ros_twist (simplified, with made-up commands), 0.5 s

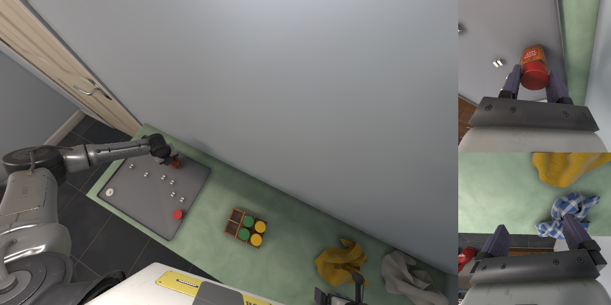R 50 -399 169, 0 0 -100, 0 -100 0, 94. L 402 368 93, 0 0 -100, 73 -69 0, 46. Base. Head 15 69. Camera 214 15 884, 35 9 -93, 26 -97 0

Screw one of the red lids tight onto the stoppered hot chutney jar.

right_twist: {linear: {x: 0.000, y: 0.000, z: 0.000}, angular: {x: 0.00, y: 0.00, z: 0.00}}
right_gripper: {position: 0.094}
left_twist: {linear: {x: 0.000, y: 0.000, z: -0.002}, angular: {x: 0.00, y: 0.00, z: -1.68}}
left_gripper: {position: 0.036}
cmd_vel: {linear: {x: 0.000, y: 0.000}, angular: {z: 0.000}}
head: {pan: 0.00, tilt: 0.00}
